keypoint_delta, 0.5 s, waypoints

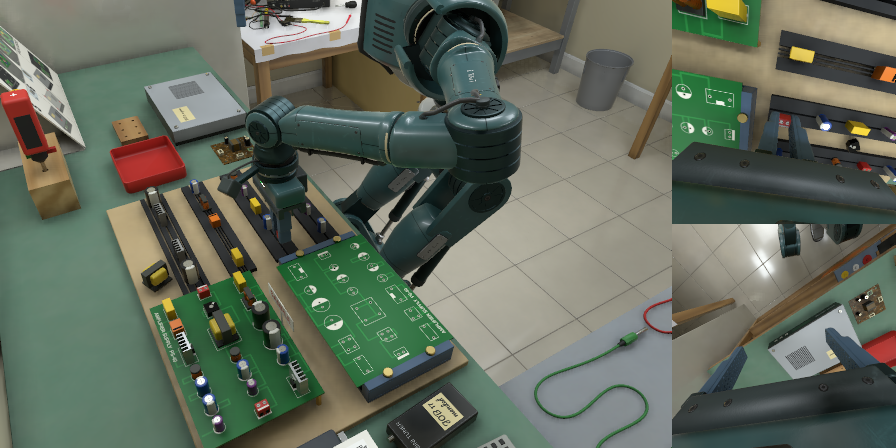R -219 438 1245, 0 100 0, 15 0 -99, 110. L -90 600 667, 0 100 -1, -47 1 89, 15. Base. Camera 656, 0 66 75, 100 0 0

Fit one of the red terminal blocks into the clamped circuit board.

R500500500 L563458411517500491482500513 B500500500
